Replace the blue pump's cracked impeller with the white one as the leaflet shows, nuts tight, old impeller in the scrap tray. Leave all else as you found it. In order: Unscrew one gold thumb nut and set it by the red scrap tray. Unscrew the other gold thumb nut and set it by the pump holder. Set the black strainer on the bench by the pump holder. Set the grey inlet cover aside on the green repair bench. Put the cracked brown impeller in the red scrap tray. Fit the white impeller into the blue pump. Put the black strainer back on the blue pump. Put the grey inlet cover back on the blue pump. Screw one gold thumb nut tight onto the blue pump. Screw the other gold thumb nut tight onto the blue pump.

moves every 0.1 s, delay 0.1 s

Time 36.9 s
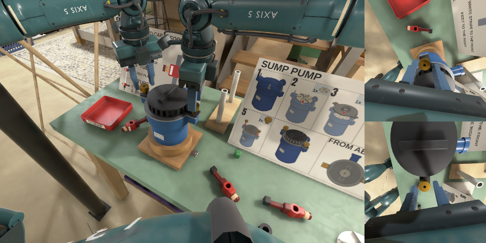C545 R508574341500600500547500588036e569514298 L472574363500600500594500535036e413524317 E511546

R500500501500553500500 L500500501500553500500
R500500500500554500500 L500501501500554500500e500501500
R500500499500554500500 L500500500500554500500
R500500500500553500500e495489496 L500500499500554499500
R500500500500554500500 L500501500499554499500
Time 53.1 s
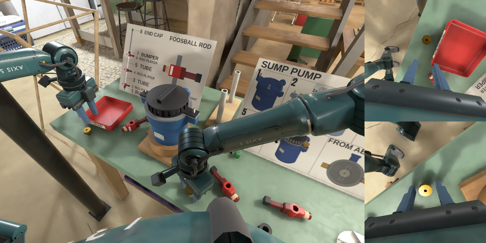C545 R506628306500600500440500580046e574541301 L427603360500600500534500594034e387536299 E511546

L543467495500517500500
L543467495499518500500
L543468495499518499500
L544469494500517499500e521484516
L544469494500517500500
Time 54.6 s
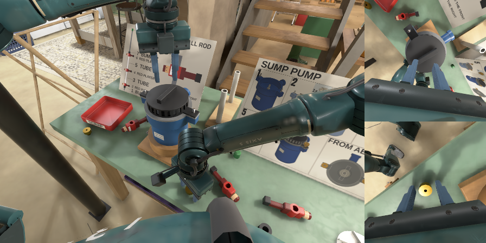C545 R506628306500600500440500580046e573541301 L490563352500600500600500504034e424520319 E511546

L500500500500550499500
L500501500500531500500
L499501500500511500500
hold
hold
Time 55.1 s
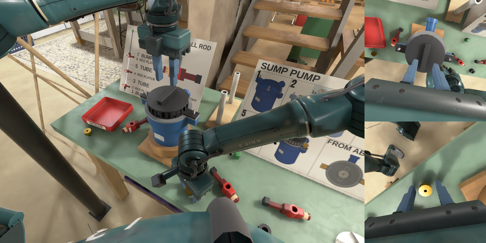C545 R506630306500600500440500580046e573542301 L490565352500600500585500447034e423522320 E511546

L500509501
L499518501
L499522500
L500522500500499500500
L500518500
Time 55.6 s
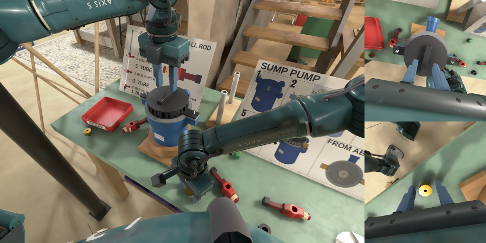C545 R506630306500600500440500580046e573542301 L490572352500600500585500448034e422526320 E511546

L500513500
L500507500
hold
hold
L500500500500500500466
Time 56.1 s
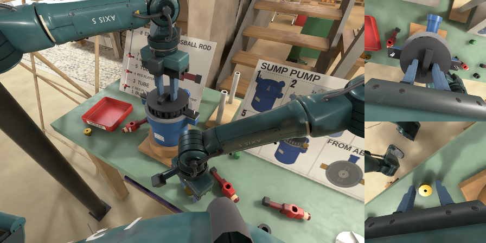C545 R506630306500600500440500580046e573542301 L490577353500600500586500448034e422527321 E511546

hold
hold
hold
hold
hold
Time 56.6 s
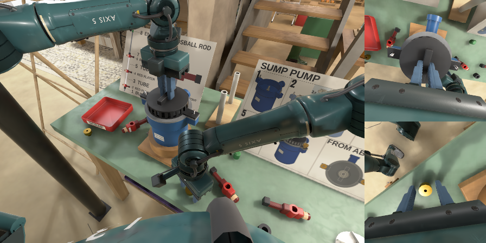C545 R506630306500600500440500580046e573542301 L490577352500600500586500448013e422527321 E511546

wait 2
R499489500 L499488500
R499476500500500500524 L497476500
R500464501500499500500 L486468498
R500457502500497500500 L472467496
R498453505500495500500 L462474494
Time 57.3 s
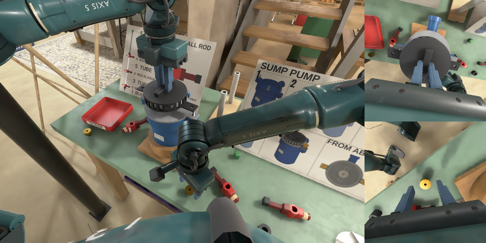C545 R506617306500600500438500579061e576533300 L486567352500600500586500448013e417523318 E511546

R496452508499494500500 L455483493
R495453513499494500500 L452495492
R494455518500494500500 L451507491
R492459524500494500500 L455519492
R490462529500493499500 L460528493e469513477
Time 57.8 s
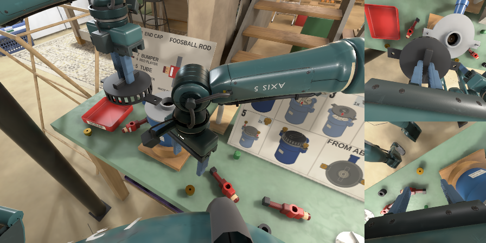C545 R503591313499600500430500571070e575522299 L460563348500600501586500448013e397526306 E511546

R488466533500493499500 L467536495e476512480
R487471537500494500500 L474542496
R486477541501494500500 L480546496
R485482544501494500500 L485548497
R485487543501494500500 L489549497
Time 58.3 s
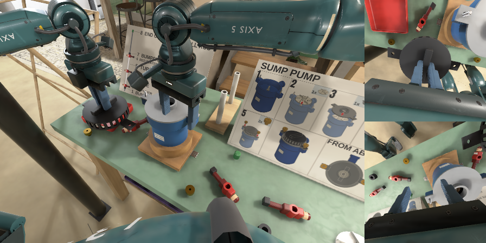C545 R496575334500600500421500562070e561519300 L445586345500600500586500448013e386535297 E511546

R487492540501494500500 L492549498
R489496534501494500500 L495549499
R491499526501494500500 L497548499500500500500
R495501515 L499543499
L500535500e504509504
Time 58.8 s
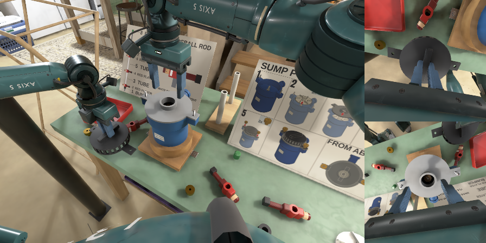C545 R490572351500600499415500553070e544522299 L442614344500600500586500448013e386543297 E511546

L500526500e504505504
L500517500
L500508500
L500502500500500500521
R500500500
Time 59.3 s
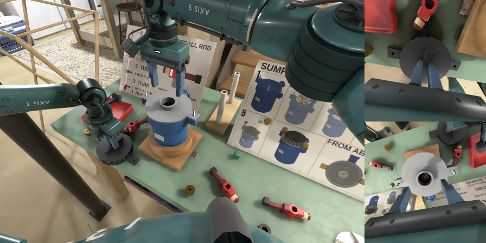C545 R490572352500600500415500553070e544523300 L442624345500600500586500448013e388545298 E511546

hold
hold
hold
hold
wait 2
R500509500500499500500
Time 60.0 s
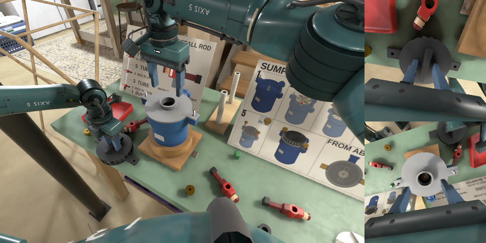C545 R490572352500600500415500553070e544522300 L442624344500600500586500448034e388545298 E511546

R501517500
R501522500
R501522500
R500519499
R500513500
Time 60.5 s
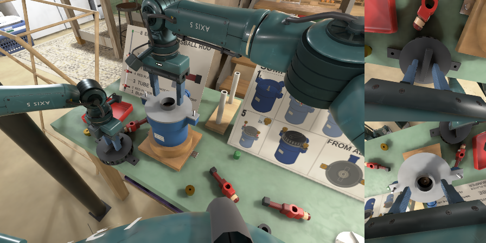C545 R490582352500600500415500552070e546528301 L442624344500600500586500448034e388545298 E511546

R500506500
hold
hold
R500500500500500500460
R500500500500500500460
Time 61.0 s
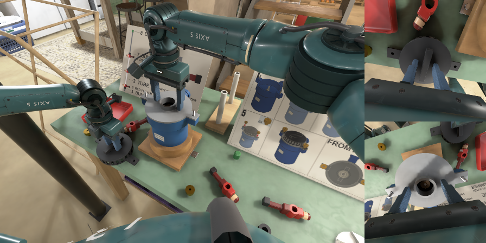C545 R490584352500600500415500552069e546528301 L442624344500600500586500448034e388545298 E511546

R500500500500500500460
R500500500500500500460
R500500500500500500460
R500500500500500500490
R500500500500500500490
R500500500500500500490
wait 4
R500488500 L500488500
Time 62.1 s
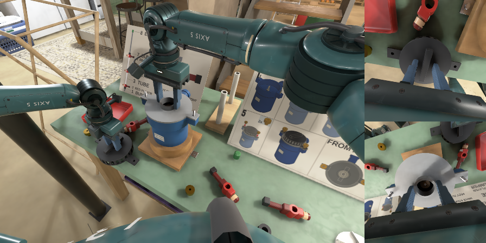C545 R490584352500600500415500552049e546528301 L442624344500600500586500448034e388545298 E511546

R501474499 L500474500500500500508
R509465494500501500500 L502462500
R520464489500503500500 L506455501
R532475482499504500500 L513451503
R541488475499504500500e555484495 L520453504
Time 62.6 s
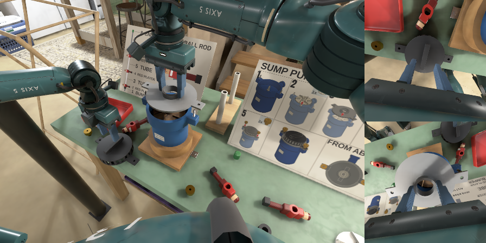C545 R496569348500600501416500554049e557519300 L444606345500600500586500448042e387539298 E511546

R545498473499504500500e559488491 L528457505e517484516
R546503472499504500500 L533461506e523483522
R545507472499504500500 L537465507
R545509472499505500500 L541469507
R545510473499505500500 L544473507
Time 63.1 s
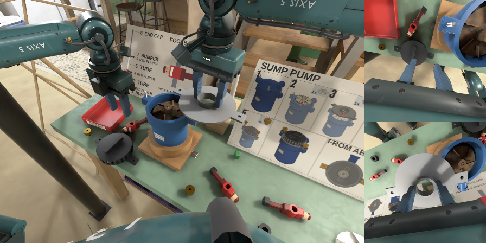C545 R521569333500600501420499561049e588516293 L461583348500600500586500448042e399531309 E511546

R545512473499504500500 L546478508
R545514473499504500500 L546484508
R545514473499504500500 L544491507
R544514473499504500500e539506467 L535501506
R543515473499504499500 L524508504
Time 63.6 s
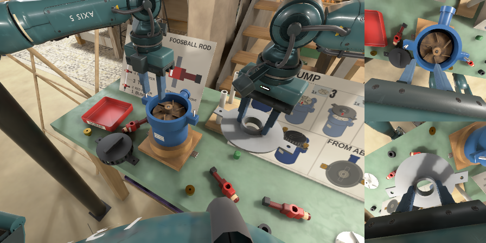C545 R546576318499600500426499567049e612520277 L485574352500600500586500448042e420527320 E511546

R543515474500504499500 L511508502
R543516474499505500500
R543516474499505500500 L500500500
R543516474500504500500
R542517474500504500500
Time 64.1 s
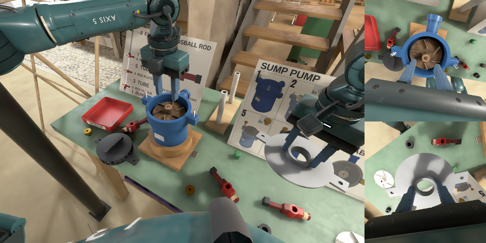C545 R570585304500600500432499573049e629528253 L490577352500600500586500448042e422528321 E511546

R542517474499504499500
R542518474499504499500
R542518474500504500500
R542518474500504500500
R542518475500504500500
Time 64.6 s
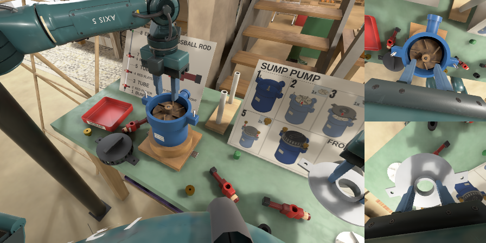C545 R594595290499600500438499578049e636537224 L490577352500600500586500448042e422528321 E511546

R542519475500504499500
R542520475500504499500
R542520475500505500500e490508461
R542520475500505500500e489510465
R541521475500504499500
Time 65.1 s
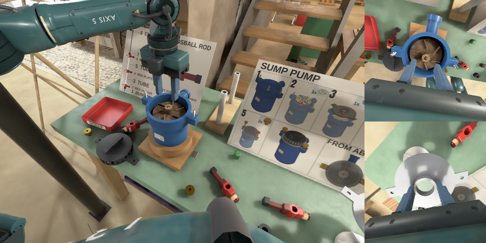C545 R617606276499600500445499583049e632542201 L490577352500600500586500448042e422528321 E511546

R541522475500504499500
R540523475499504500500
R537524478500504500500
R526528484500503499500
R514530491500502499500e501502503
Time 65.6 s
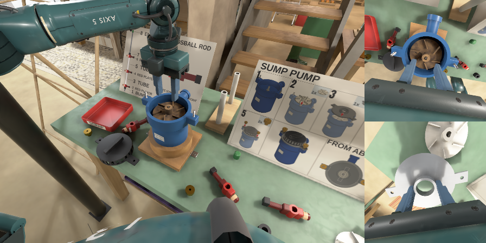C545 R639620263500600500451499587049e628543192 L490577352500600500586500448042e422528321 E511546

R505524497
R501517500
R499509500
R499503500500500500521
hold
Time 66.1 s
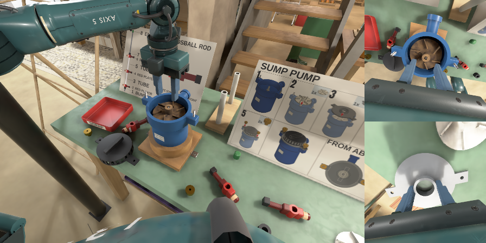C545 R641629262500600500452500588049e629543194 L490577353500600500586500448042e422528321 E511546

hold
hold
hold
hold
R500487500e497507494 L501508500
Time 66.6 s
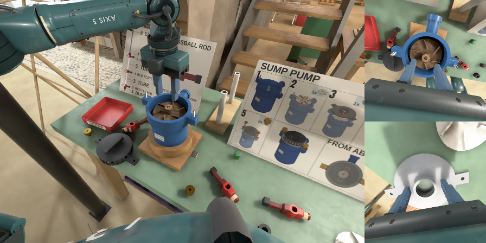C545 R641630261500600500452500588070e629543194 L490577352500600500586500448042e422528321 E511546

R498475501500500500472e494508487 L501517499
R487470503 L500522499
R474471506 L500522500
R462481507 L500520500
R453490509 L500514499500500500460
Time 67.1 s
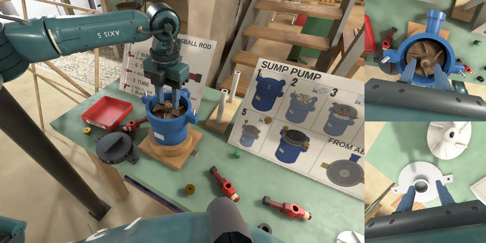C545 R630615264501600500452500588042e627543190 L490586352500600500586500448042e422532321 E511546

R451496509e506499512 L500507500500500500460
R454499508500500501500e506502515 L500502500500500500461
R463500507
R472500506
R484501503
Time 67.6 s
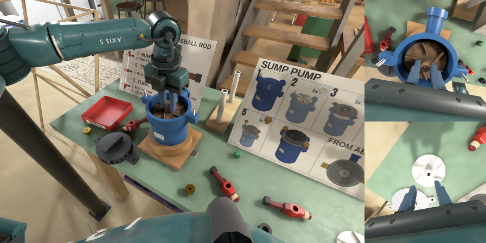C545 R608614268500600500452500588042e631542198 L490588352500600500586500448023e422533321 E511546

R495500501
hold
hold
R500508501 L500488501
R500517502 L499475501
R500522501 L497464502
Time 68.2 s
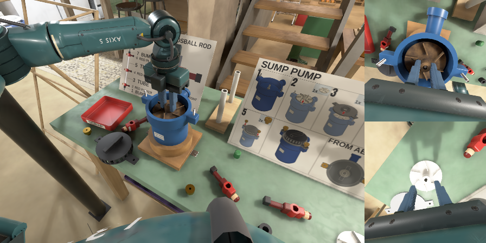C545 R607616268500600500452500588042e632542201 L490584352500600500586500448023e422531321 E511546

R500522500 L490460505
R500518500 L478465512
R500513500500500500460 L466476518
R500506500500500500460 L459489521
R500502500500500500461 L457500523
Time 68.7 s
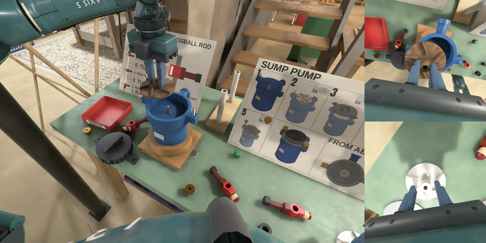C545 R607626269500600500452500588034e633541205 L479567358500600500586500448023e415525318 E511546

L457509523
R500500500 L457514523
L458517522
L459520521
L460523520
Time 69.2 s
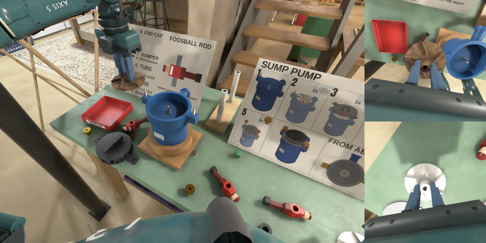C545 R607626269500600500452500588023e633541205 L455574371500600499586500448023e406530314 E511546

L461525520
L463527519
L465529519
L467531518
L469534516
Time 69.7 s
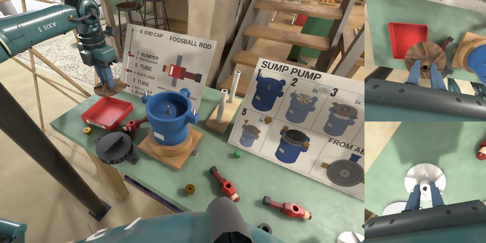C545 R607626269500600500452500588023e633541205 L434589381500600499586500448023e404537313 E511546

L473536514
L479536511
L486532507
L493525504
L498514501
